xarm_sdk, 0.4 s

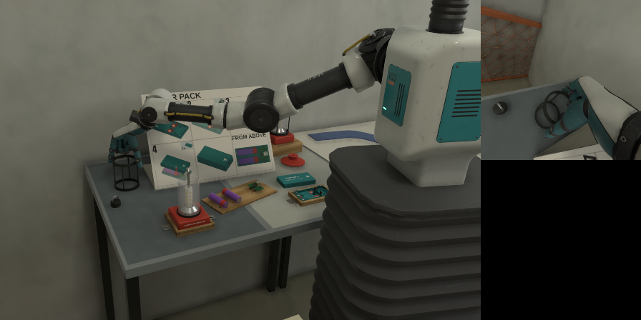R 653 -481 84, 7 12 -99, 86 -51 0, 63, tips 15 -7 125, 15 99 126, 7 44 74, -10 40 66, -21 39 60. Base. Camera 552 778 658, -18 -89 -41, -98 18 4
arm.set_servo_cartesian([653.3, -481.2, 83.9, -180.0, -7.9, 59.5])
arm.set_gripper_position(561)
arm.move_thumb(14.9, -7.0, 124.5)
arm.move_index(15.0, 99.0, 125.8)
arm.move_middle(6.7, 43.6, 73.8)
arm.move_ring(-10.1, 40.1, 66.0)
arm.move_little(-21.1, 38.7, 59.9)
base.move(0.0, 0.0, 0.0)

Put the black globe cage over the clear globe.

arm.set_servo_cartesian([653.3, -480.9, 84.5, -179.9, -7.9, 59.5])
arm.set_gripper_position(499)
arm.move_thumb(14.9, -3.0, 124.5)
arm.move_index(15.0, 97.1, 125.8)
arm.move_middle(6.7, 43.6, 73.9)
arm.move_ring(-10.1, 40.2, 65.9)
arm.move_little(-20.8, 38.6, 60.0)
base.move(0.1, 0.0, 0.0)
